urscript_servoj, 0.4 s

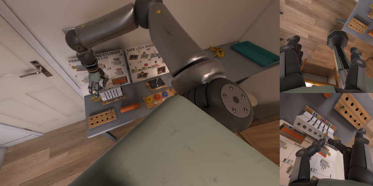R joints 109 22 -116 92 -70 17 50, 563 -115 196, 0 1 -100, -34 94 1, 5, tips 0 -13 144, 23 84 143, 0 10 146, -23 80 144. L joints 160 42 -142 110 -80 44 -131, 454 322 430, 0 0 -100, 0 -100 0, 126, tips 0 76 145, 23 -74 147, 0 -74 147, -23 -74 147. Torso joints 774. Base. Head -41 56. Camera 109 -46 689, 42 -37 -83, -66 -75 0
servoj([1.9029, 0.3777, -2.0226, 1.6062, -1.2253, 0.2932, 0.8670]) # right
rq_move(244) # right
set_thumb([0.000, -0.013, 0.144]) # right
set_index([0.023, 0.084, 0.143]) # right
set_middle([0.000, 0.010, 0.146]) # right
set_ring([-0.023, 0.080, 0.144]) # right
servoj([2.7974, 0.7409, -2.4797, 1.9283, -1.3937, 0.7658, -2.2884]) # left
rq_move(0) # left
set_thumb([0.000, 0.076, 0.145]) # left
set_index([0.023, -0.074, 0.147]) # left
set_middle([0.000, -0.074, 0.147]) # left
set_ring([-0.023, -0.074, 0.147]) # left
set_torso([0.774])
set_base([0.000, 0.000, 0.0000])
set_head([-0.7222, 0.9718])

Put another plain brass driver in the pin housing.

servoj([1.8906, 0.4174, -2.0665, 1.5236, -1.2141, 0.3056, 0.7372]) # right
rq_move(255) # right
set_thumb([0.000, -0.005, 0.141]) # right
set_index([0.023, 0.088, 0.139]) # right
set_middle([0.000, -0.004, 0.140]) # right
set_ring([-0.023, 0.078, 0.145]) # right
servoj([2.7986, 0.7419, -2.4800, 1.9294, -1.3944, 0.7657, -2.2886]) # left
set_base([0.000, 0.000, 0.0002])
